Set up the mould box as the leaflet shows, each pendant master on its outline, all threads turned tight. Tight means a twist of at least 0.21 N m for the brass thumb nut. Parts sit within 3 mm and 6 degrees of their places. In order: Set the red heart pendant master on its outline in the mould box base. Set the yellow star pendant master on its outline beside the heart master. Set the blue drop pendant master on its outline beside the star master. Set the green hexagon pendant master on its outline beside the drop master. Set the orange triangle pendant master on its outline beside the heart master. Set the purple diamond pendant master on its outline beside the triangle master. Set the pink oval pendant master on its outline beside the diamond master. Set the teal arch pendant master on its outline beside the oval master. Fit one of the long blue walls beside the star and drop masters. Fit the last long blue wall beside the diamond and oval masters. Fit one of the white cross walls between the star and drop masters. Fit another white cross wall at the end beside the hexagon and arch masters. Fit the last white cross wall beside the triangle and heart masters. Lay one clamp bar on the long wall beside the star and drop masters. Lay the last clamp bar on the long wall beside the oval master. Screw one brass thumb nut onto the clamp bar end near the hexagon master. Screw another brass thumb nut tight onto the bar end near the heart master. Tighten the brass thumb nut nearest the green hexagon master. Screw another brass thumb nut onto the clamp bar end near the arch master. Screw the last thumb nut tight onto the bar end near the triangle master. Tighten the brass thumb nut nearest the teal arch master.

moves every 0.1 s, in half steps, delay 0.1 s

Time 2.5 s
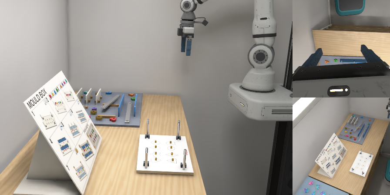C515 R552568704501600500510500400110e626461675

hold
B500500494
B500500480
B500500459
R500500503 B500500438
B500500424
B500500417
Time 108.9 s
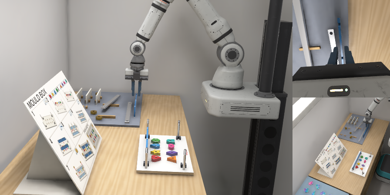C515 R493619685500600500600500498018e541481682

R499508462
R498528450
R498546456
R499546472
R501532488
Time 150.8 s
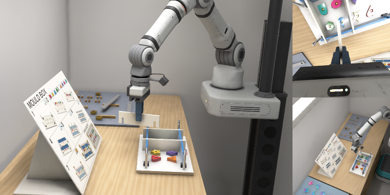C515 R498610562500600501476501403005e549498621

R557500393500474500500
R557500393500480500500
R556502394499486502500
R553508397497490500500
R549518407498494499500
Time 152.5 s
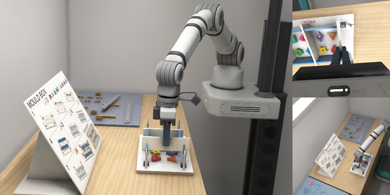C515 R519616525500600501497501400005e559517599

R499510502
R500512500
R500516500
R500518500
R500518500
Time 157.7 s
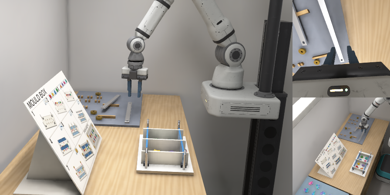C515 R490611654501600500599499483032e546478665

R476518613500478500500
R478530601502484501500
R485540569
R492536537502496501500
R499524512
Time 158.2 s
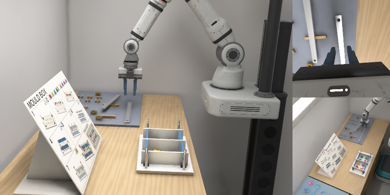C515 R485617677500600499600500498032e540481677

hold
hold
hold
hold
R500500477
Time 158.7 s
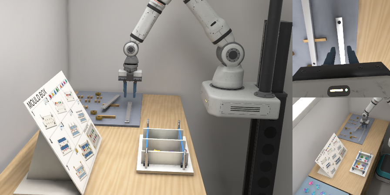C515 R485619678500600500600500499032e537483678

R499502452
R498510418
R497524402
R499546413
R498564440
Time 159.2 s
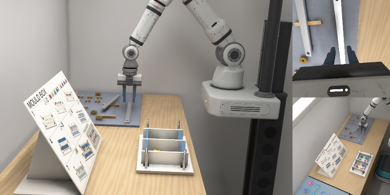C515 R485623662500600500600500499032e536485670

R499558472
R499540492
R501518498500500500500
hold
hold
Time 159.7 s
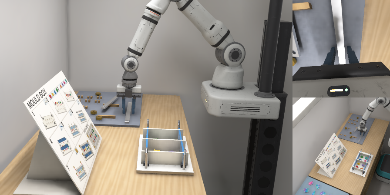C515 R485633656501600500600499499032e529492664

R500498500500500500468
hold
hold
hold
hold
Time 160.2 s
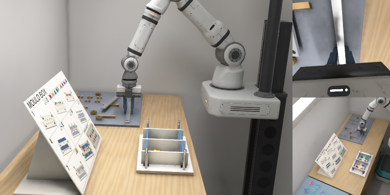C515 R485633656501600500600499499019e529492664

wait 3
R500482500
R501462498
R503434490
R507416475
R509410446
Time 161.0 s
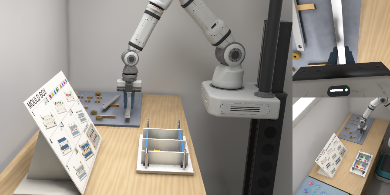C515 R485624655500600500600500499019e533488665

R514418423
R517440399
R518458388
R521478380
R522488379
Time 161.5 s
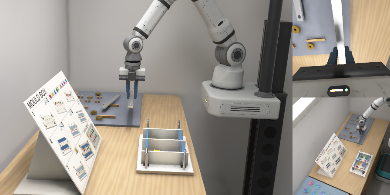C515 R489608630500600501600500499019e547480654

R521496377
R520498379498502499500
R520500379
R520500379
R521500377
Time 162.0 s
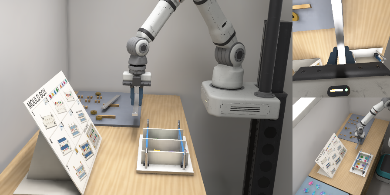C515 R495608600501600501600499498019e549484640

R521498377
R521498377
R521500380
R521500380499502502500
R520500379
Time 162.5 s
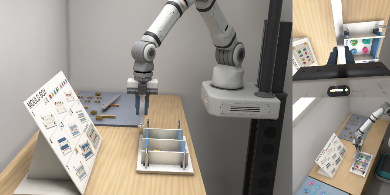C515 R500608569500600501600500497019e551493624

R520506382
R518516391
R513526424
R506530462
R502522491
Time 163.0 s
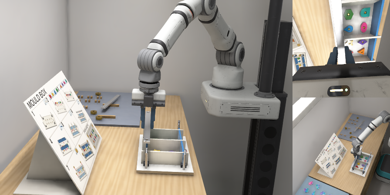C515 R504612548500600501600500497019e552504612

hold
hold
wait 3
R500502500
R502506501
R502508501
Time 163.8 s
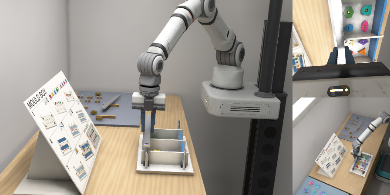C515 R504614547500600500600500497019e552506611

R502508501
R500508500
R499508502
hold
R500500500
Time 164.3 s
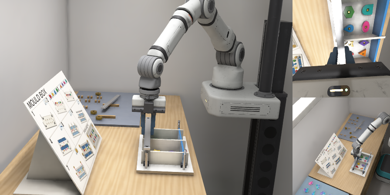C515 R504616547500600501600500497019e551507610

hold
hold
hold
R502506501
R502514501
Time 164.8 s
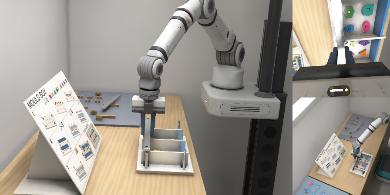C515 R504617547500600500600500497019e551507610

R500518500
R500516500
R500512500
R500512503
R500506500
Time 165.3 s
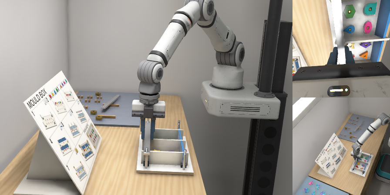C515 R504621547500600500600500497019e550509609

hold
R500498500
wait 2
R500500500
R500502500500500500510
R500502500500500500509
R500502500
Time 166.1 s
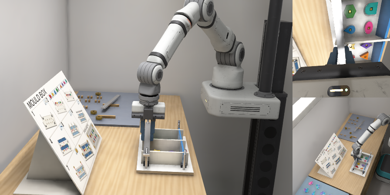C515 R504622547500600501600500497019e550509609

hold
hold
hold
R500484500
R500468503
R495454524
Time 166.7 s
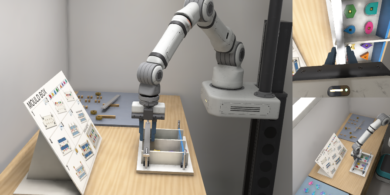C515 R504620547500600500600500497028e551508610

R488454551501500498504
R480466583
R477484603500502500500
R476496613
R475498615500502500500
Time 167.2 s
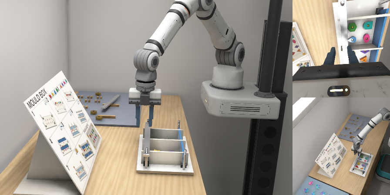C515 R500612564500600500600500496032e549496622

R474498613500502500500
R474500613500504500500
R475500615
R475500615503504500500
R474498613503504500500
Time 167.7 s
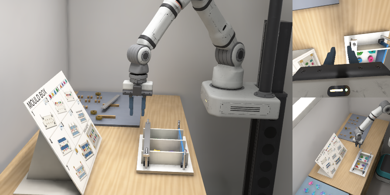C515 R494612590500600500600500494032e547489633

R474500613502504501500
R474500613500504500500
R475500615500504500500
R474498613500504500500
R474498613
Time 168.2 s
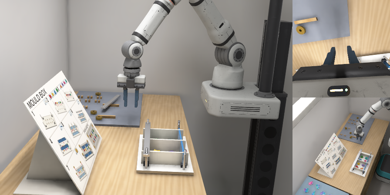C515 R487612618501600500600499491032e543485648

R474500613503504500500
R474500613
R475500615502504501500
R475498615500504500500
R475500615500504500500
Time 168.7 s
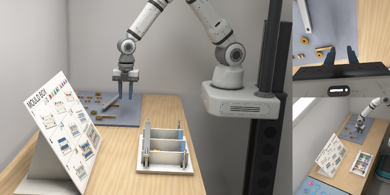C515 R480612646501600500599499488032e540483662

R474500613
R474500613502504501500
R474498613
R474500613502504501500
R474500613
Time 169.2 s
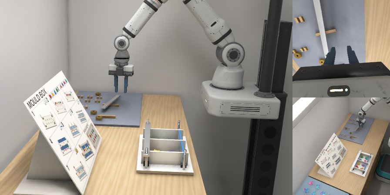C515 R474612675500600500599499485032e536484676

R475502612501504498500
R475504612
R476514607
R479526597
R486534567
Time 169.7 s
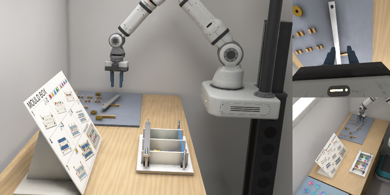C515 R467613702501600500598499483032e532489691

R492534534
R497520510
R500508503
hold
hold
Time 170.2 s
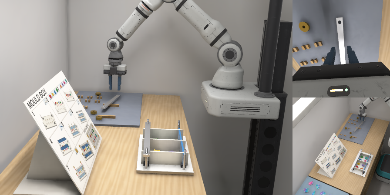C515 R465620712501600500598499483032e528494696

hold
R497500478499500502500
R491500453496500502500
R485506421490500503500
R482514405489502501500
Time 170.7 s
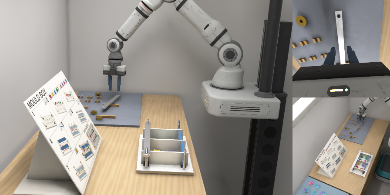C515 R464620706500600499598500483032e528494694

R485536415
R489552439
R496550469
R499534489
R500514500499500502500
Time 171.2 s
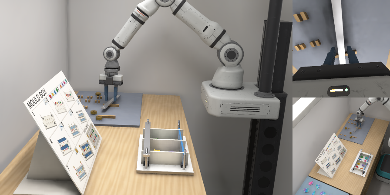C515 R461630690500600494598499482032e522500687

hold
hold
R502500501500500500468
hold
hold
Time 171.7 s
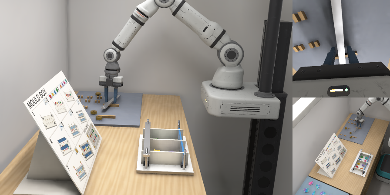C515 R461630690499600494598499482026e521500687

hold
hold
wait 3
R500484500503500500500
R500466500
R504438495508500499500
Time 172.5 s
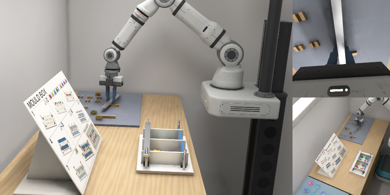C515 R461629690500600495598499482019e522500687

R512422484510500497500
R523418457508498499500
R535428431
R544446410
R548464401501498498500
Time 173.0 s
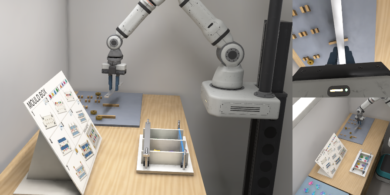C515 R467610678500600500598500482019e534486678

R551480398500496497500
R552488396498496499500
R552494396
R552498396500496500500
R550500395
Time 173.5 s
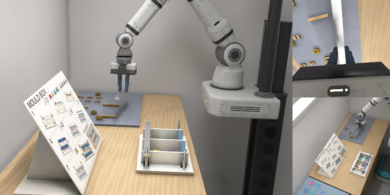C515 R479607655500600501599500485019e541481668

R552498396500496500500
R552498396498496499500
R552498396
R552500396498496499500
R550500395
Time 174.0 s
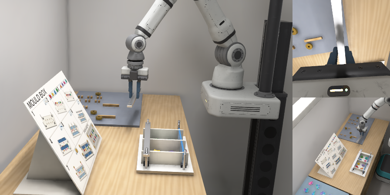C515 R494608627501600501599500488019e549479653

R550498395500496500500
R550498395500496500500
R552500396500496500500
R552500396498496499500
R552498396498496499500
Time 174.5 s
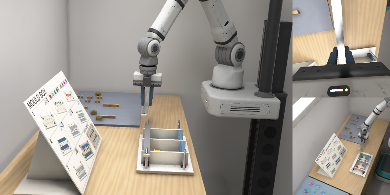C515 R505608604500600501600500491019e554479643

R550498395
R552500396500496500500
R552500396
R550498395497496500500
R550498395497496500500
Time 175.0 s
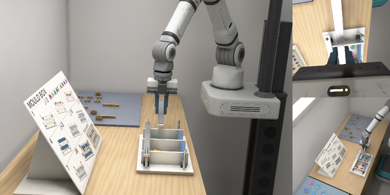C515 R520608575500600501600500494019e561484628

R550498395
R551500398500498500500
R548508401
R544516410
R532526439
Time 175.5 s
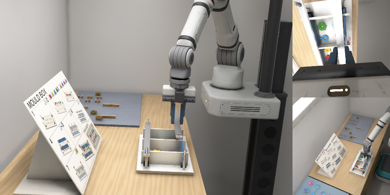C515 R531609553500600501600500496019e566490617

R516530469
R505522494
hold
hold
hold
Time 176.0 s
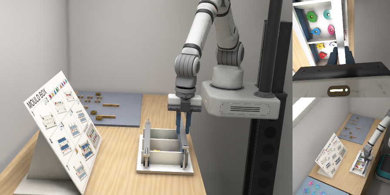C515 R534614546500600500600500496019e567495611

R499498502
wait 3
R499498502
hold
hold
R500498500
hold
R501500498
R501504498500498500500
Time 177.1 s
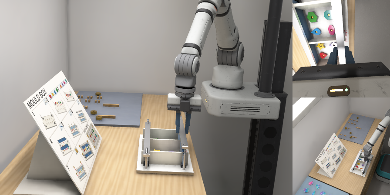C515 R534613547500600501600500496019e567495611

R501508498
R500508500
R500508500
R502508501
R500508500
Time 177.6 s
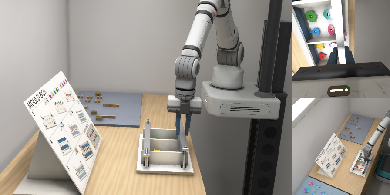C515 R534615546500600501600500497019e567496610

hold
hold
hold
R502504501
R502512501
R502518501
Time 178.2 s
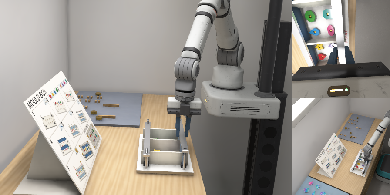C515 R534617547500600500600500497019e566497609

R500518500
R499514502
R499510502
hold
R500502500
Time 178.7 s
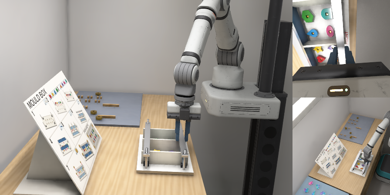C515 R534621547500600501600500497019e566499608

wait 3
R500500500
R500502500500500500510
R500504500500500500509
hold
hold
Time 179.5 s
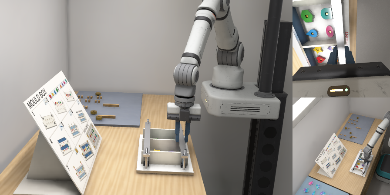C515 R534622547500600501600500497028e565499608

hold
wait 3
R500484500
R498468503
R484454518
R465454539501500498514
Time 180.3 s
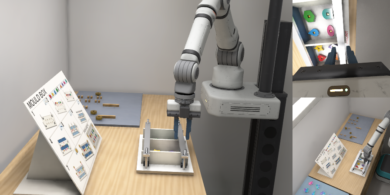C515 R534618547500600500600500497028e566498609

R443466562
R429484576500498500500
R423496584500496500500
R420498585500496500500
R421500586502496501500
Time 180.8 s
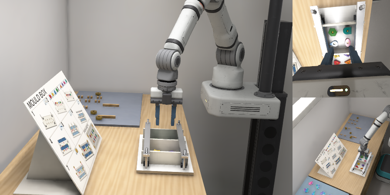C515 R518612563501600500600499499042e560491619

R421500586502496501500
R423500584502496501500
R420500585500496500500
R420500585500496500500
R420500585500496500500
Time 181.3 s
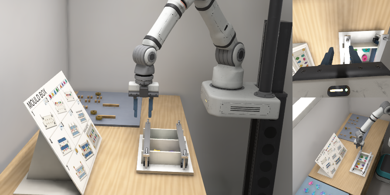C515 R498612584501600500600499502042e550490629

R423498584502496501500
R423500584502496501500
R423500584502496501500
R420502585500496500500
R421504583500494500500
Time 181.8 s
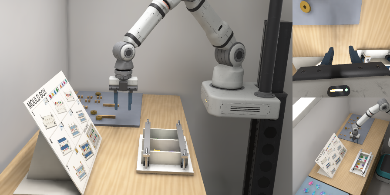C515 R478612605501600501600499506042e540492640

R423508584
R424516583502496501500
R425526581
R432546572499496502500
R447560560
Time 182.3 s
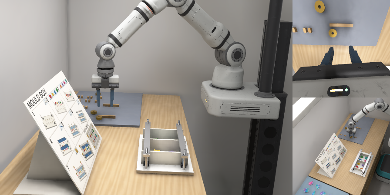C515 R459616625501600501600499509042e528498650

R468558536
R486544515502500501500
R499522502
R500508500
hold
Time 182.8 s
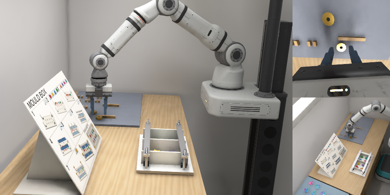C515 R453627632501600500599499510042e520507653

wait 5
R503500500
hold
hold
hold
R500514500
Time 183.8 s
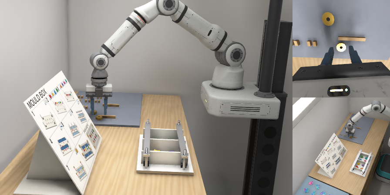C515 R453627632500600500599500510042e520507653

R500526500
R500532500
R500524500
hold
hold
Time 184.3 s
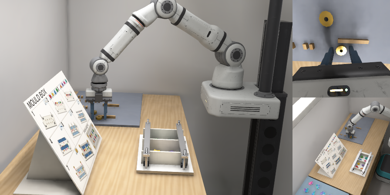C515 R453633632501600501599499510042e518510652

hold
R500500500500500500460
R500500500500500500460
R500500500500500500460
hold
R502500501500500500467
hold
